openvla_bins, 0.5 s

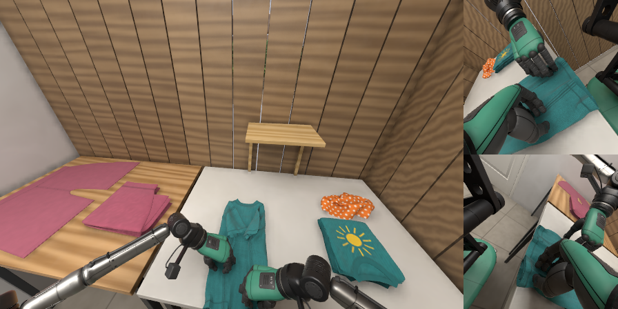R 68 414 429, -2 86 51, -97 -14 21, 12, tips 15 35 123, 21 61 124, 4 63 124, -12 59 122, -28 61 109. L -39 371 505, 3 87 50, -100 -1 8, 16, tips 15 -32 124, 21 -63 125, 4 -64 125, -13 -58 121, -28 -60 109. Base. Camera 1392, -1 -86 -50

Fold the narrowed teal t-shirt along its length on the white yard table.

129 128 128 128 128 128 40 128 127 129 129 129 129 128 127 129 128 125 128 128 126 128 128 128 128 128 128 128 45 128 128 128 128 128 128 128 128 128 128 128 128 128 128 128 128 128 128
